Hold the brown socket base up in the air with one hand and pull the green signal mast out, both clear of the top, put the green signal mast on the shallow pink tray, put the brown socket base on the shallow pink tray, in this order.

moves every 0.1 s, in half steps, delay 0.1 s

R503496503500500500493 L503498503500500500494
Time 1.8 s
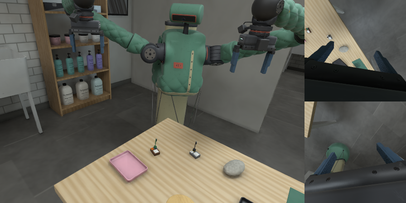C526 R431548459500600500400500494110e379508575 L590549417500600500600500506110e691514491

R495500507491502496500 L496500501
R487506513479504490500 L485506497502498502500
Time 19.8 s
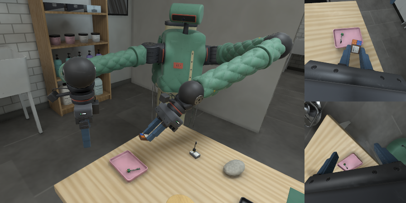C526 R445598377500600500471500596106e400576493 L495604381438574477463498593024e627526464

R426490525e480502521 L442530470510492473500
R445490518e487502515 L460542478507492476500
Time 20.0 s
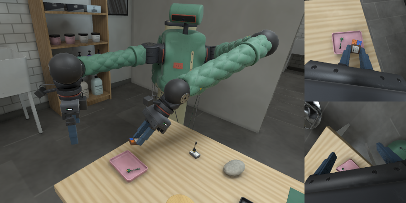C526 R435597380500600500471500596110e397576497 L487606378447582478461499592024e613528464

R472492510e497502505 L483546489506494480500
L498538500505496485500
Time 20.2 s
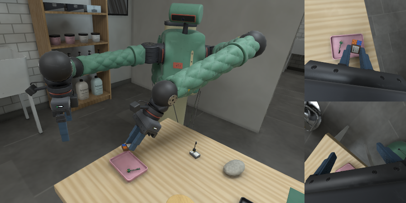C526 R431597381500600500471500596110e396576498 L484610376452585479459499591024e609529463

L507520503
R505496503
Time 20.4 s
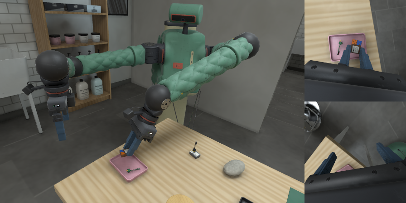C526 R429597382500600500471500596110e395576499 L483615376459589480457500590024e603531464

hold
R501496504 L500496502
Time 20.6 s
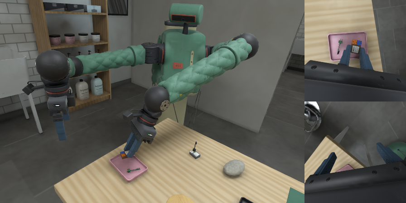C526 R429597382500600500471500596110e395576499 L483616376459589480457500590024e603531464

R500496502 L500496502
hold
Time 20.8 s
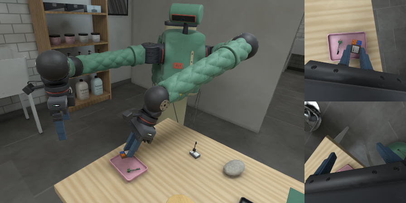C526 R429597382500600500471500596110e395576499 L483616376459589480457500590024e603531464

L504496501
R504496501
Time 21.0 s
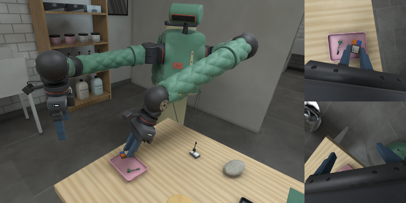C526 R429597382500600500471500596110e395576499 L483616376459589480457500590024e603531464

L504496501
hold
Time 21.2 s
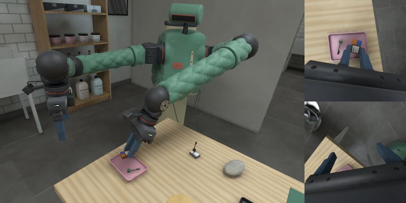C526 R429597382500600500471500596110e395576499 L484616376459589480457500590024e603531463

hold
R502496502
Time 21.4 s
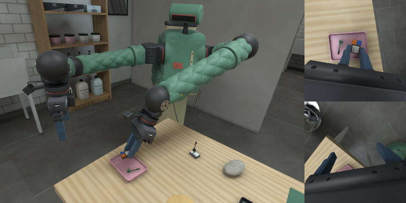C526 R429597382500600500471500596110e395576499 L484616375459589480457500590024e603531463

L501502504
L501512504
L501522506
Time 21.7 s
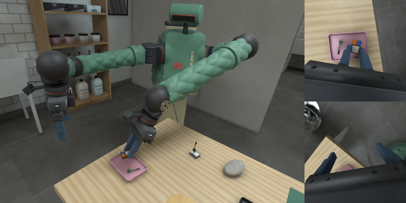C526 R430597382500600500471500596110e395576499 L484616376459589480457500590024e603532463

L501526504
L501524504
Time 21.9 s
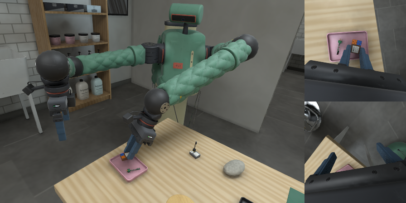C526 R429597382500600500471500596110e395576499 L483619376459589480457500590024e603533463

L501518504
L503508503
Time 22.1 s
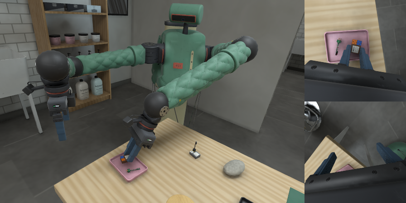C526 R429597382500600500471500596110e395576499 L483622376459589480457500590024e603535462

L502502502
hold
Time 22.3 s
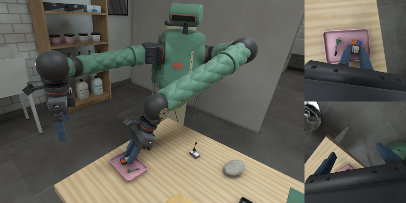C526 R429597382500600500471500596110e395576499 L483623376459589480457500590024e603535462

hold
hold
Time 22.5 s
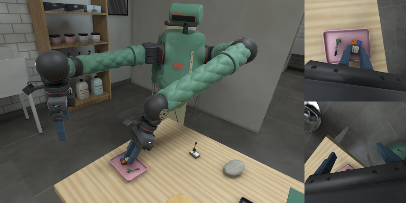C526 R429597382500600500471500596110e395576499 L483623376459589480457500590024e603535462

L503496503500500500512
hold
hold
